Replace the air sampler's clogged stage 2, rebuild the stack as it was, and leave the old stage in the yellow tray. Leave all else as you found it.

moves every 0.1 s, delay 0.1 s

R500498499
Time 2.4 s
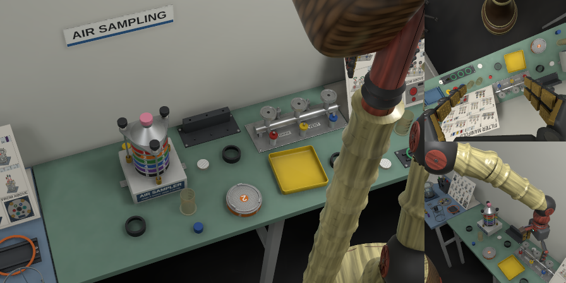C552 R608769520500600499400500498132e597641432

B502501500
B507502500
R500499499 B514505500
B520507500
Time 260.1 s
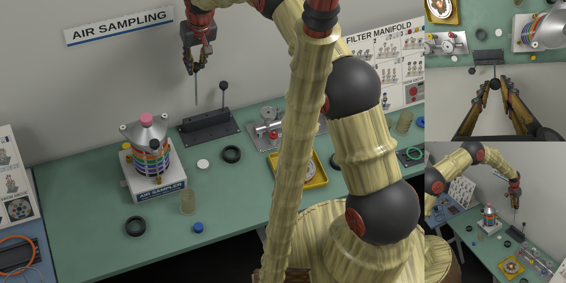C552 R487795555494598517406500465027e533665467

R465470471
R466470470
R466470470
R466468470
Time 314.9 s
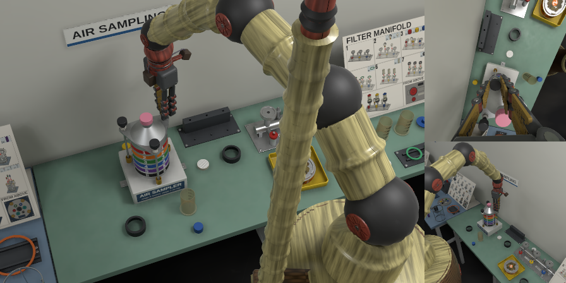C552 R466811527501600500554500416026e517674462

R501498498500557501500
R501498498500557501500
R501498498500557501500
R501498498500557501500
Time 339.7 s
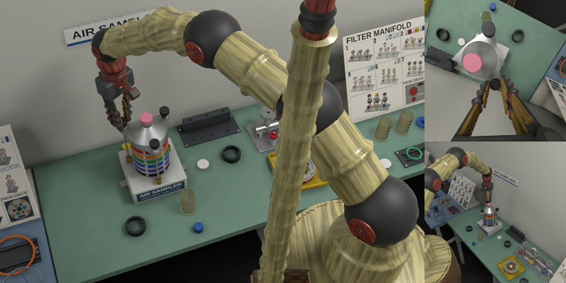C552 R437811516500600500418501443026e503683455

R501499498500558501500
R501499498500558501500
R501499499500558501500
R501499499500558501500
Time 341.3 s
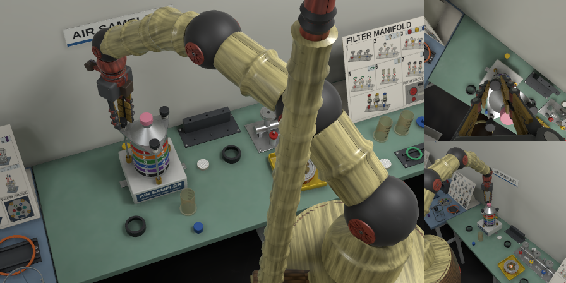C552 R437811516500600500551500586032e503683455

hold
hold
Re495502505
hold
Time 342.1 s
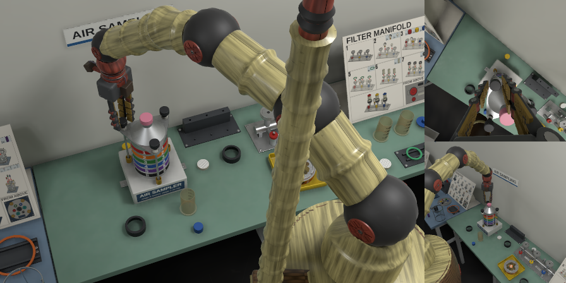C552 R437811516500600500542500591034e502682455

R502498499500446500500
R502498499500446500500
R501498499500446500500
R501498499501446500500
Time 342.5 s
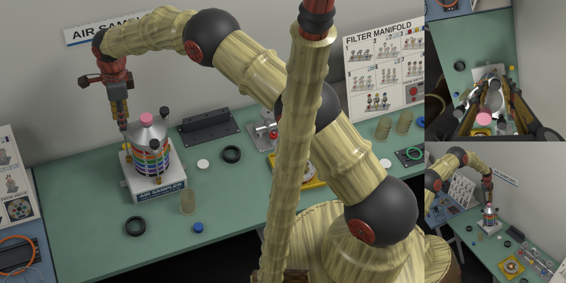C552 R437811516500600500466500594034e502682455

R501498499501446500500
R502498498500446500500
R502497498500446500500
R502498499500446500500
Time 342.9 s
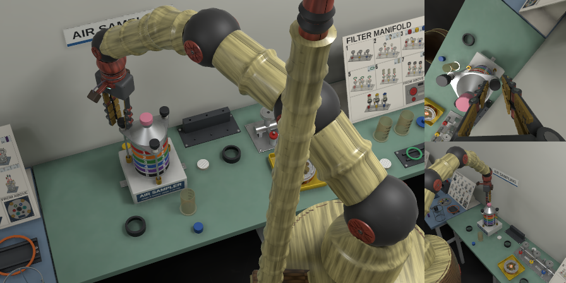C552 R437811516500600500410500543034e502682455

R501498499501446500500
R501498499501446500500
R501497499500446500500
R501498499500446500500
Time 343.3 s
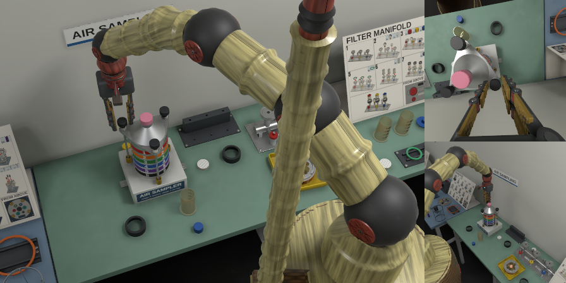C552 R437811516500600500405500468034e503682455

R501498499501446500500
R502498498501446500500
R501497498501446500500
R501498499500446499500
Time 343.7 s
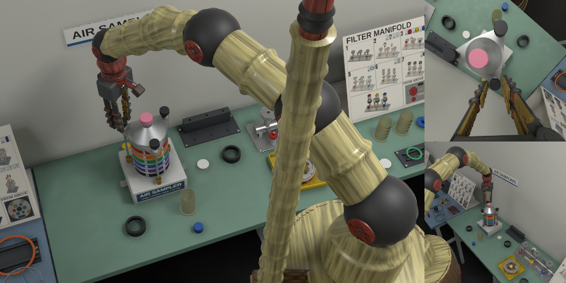C552 R437811516500600500455500410034e503682455

R501498499500446499500
R502498499500446500500
R502498498501446501500
R502497499501446500500
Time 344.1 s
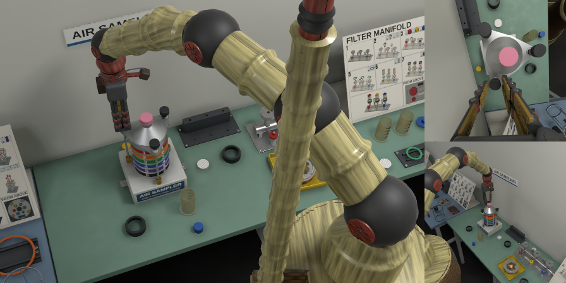C552 R437811516500600500531500405034e502683455

R501498498501446500500
R500498499500446500500
R501498498500446500500
R502498499500446500500
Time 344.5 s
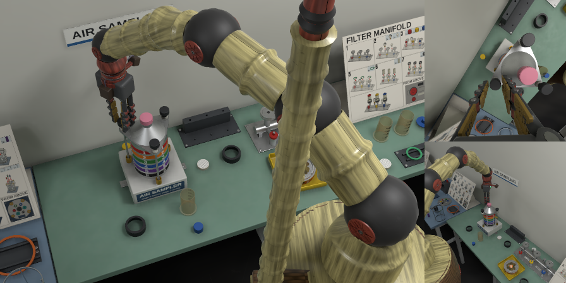C552 R437811516500600500589500454034e503683455

R502498499501446500500
R502498499501446500500
R501497498501449500500
R501498498500467500500
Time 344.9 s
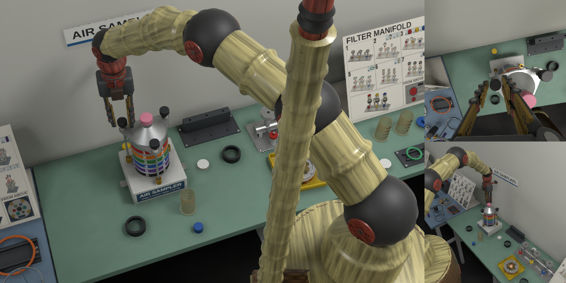C552 R437811516500600500595500530034e503682455

hold
hold
R502498499500500500484
hold
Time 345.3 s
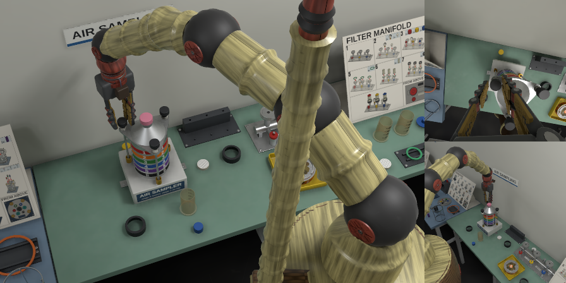C552 R437811516500600500582500557034e503683455

hold
hold
hold
hold
hold
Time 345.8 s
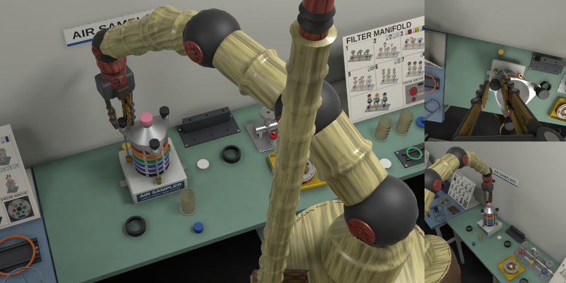C552 R437811516500600500582500557027e503683455

hold
hold
hold
R501498499500504500490
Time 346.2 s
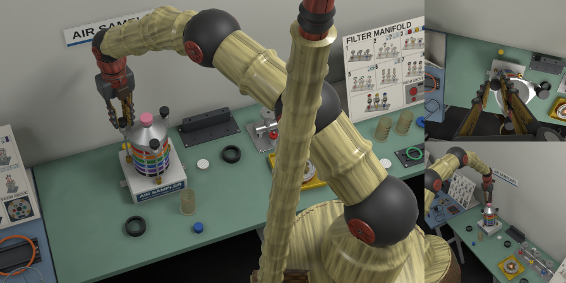C552 R437811516500600500582500557026e503683455

R501498499500523500500
R501498499500544500500
R501498499500556500500
R501498498500558501500
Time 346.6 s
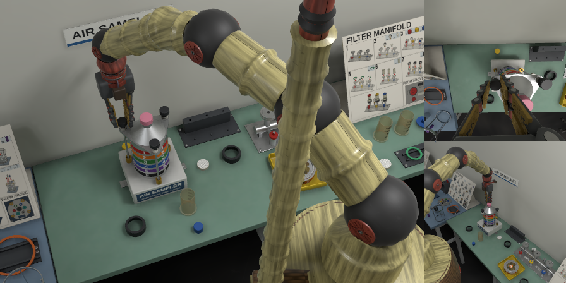C552 R437811516500600500596500528026e503683455

R501498498500558501500
R501498498500558500500
R501498498500558501500
R501498498500558501500
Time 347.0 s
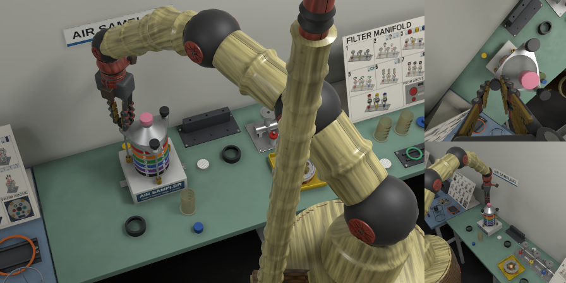C552 R437811516500600500585500448026e502683455

R501498499500558501500
R501498498500558501500
R501498498500558501500
R501498498500558501500
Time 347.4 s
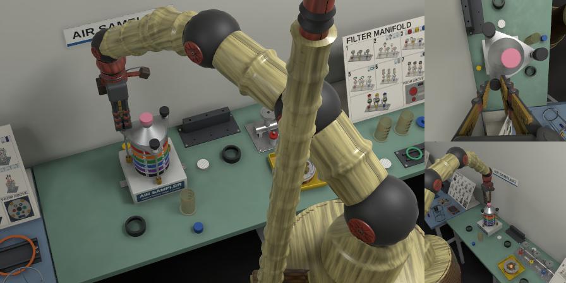C552 R437811516501600500518500402026e502683455

R501498498500558501500
R501498498500558501500
R501498498500558501500
R501498499500558501500
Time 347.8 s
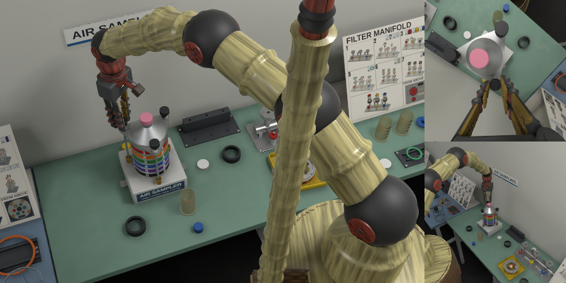C552 R437811516501600500440501420026e502683455

R501498499500558501500
R501498499500558501500
R501498499500558501500
R501498499501558501500
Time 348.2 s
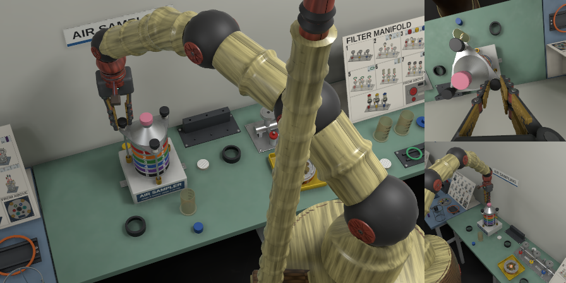C552 R437811516501600500400501491026e502683455

R501498499501558501500
R501498499500558501500
R501498499500558501500
R501498499501558501500
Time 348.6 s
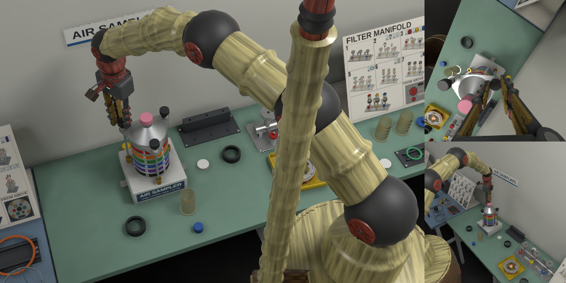C552 R437811516501600500427501568026e502683455

R501498499501558501500
R501498499500558501500
R501498499501558501500
R501498499501554500500
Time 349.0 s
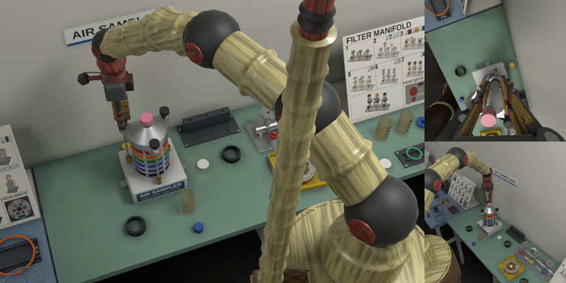C552 R437811516500600499501501600026e503683455

R501498499500534500500
R501498499500513500500
Re495503504
hold
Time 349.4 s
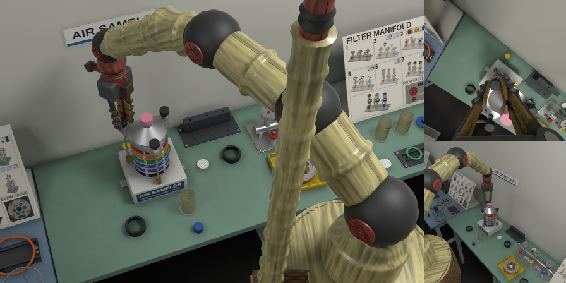C552 R437811516500600500550500587026e503683455

hold
hold
R501498499500500500510
R501498499501500500508
hold
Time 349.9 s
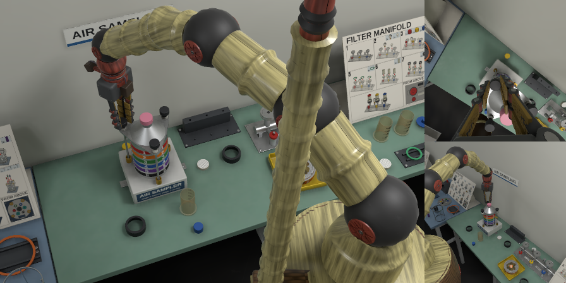C552 R437811516500600500550500586026e502683455

hold
R501498499500500500500
hold
hold
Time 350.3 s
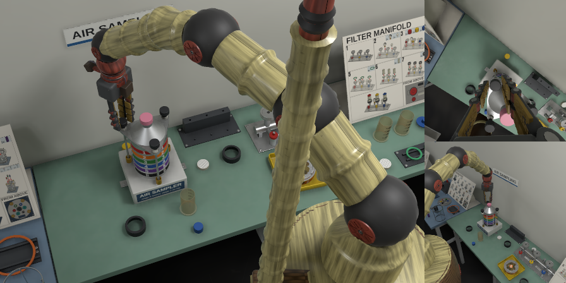C552 R437811516500600500550500586034e502683455

hold
hold
R502498498500477500500
R501498498500454500500
